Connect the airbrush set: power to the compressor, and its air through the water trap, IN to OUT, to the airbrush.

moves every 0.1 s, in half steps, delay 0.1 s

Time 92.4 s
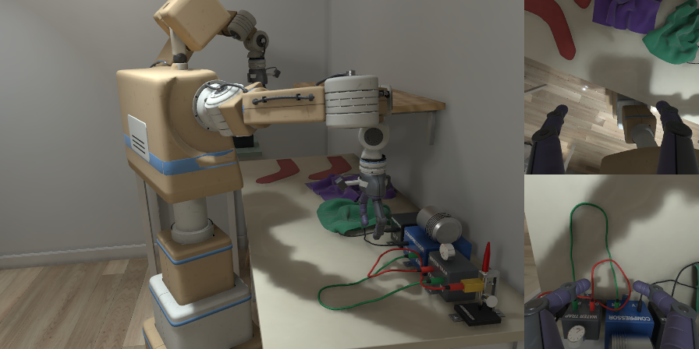C519 R561612474500600500491500600059t500462638i500538639e537529429 L496561611500600500550500413126t500575646i500426647e444482633

hold
hold
hold
hold
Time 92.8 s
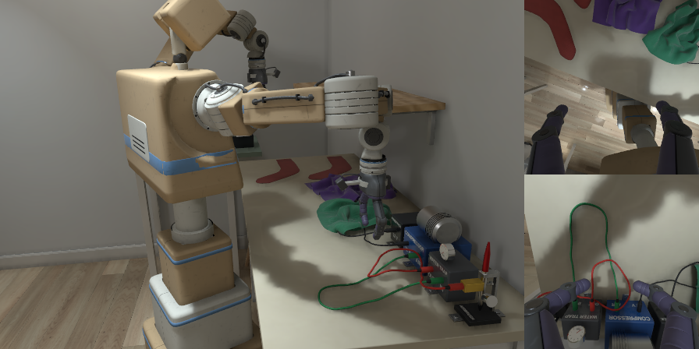C519 R561612474500600500491500600059t500462638i500538639e537529429 L496561611500600500550500413126t500575646i500426647e444482633

hold
hold
hold
hold
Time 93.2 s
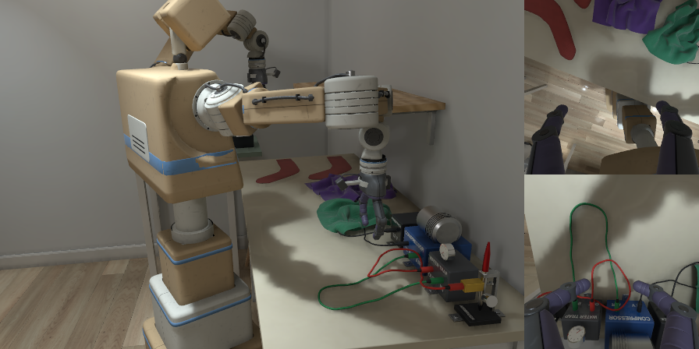C519 R561612474500600500491500600059t500462638i500538639e537529429 L496561611500600500550500413126t500575646i500426647e444482633

done
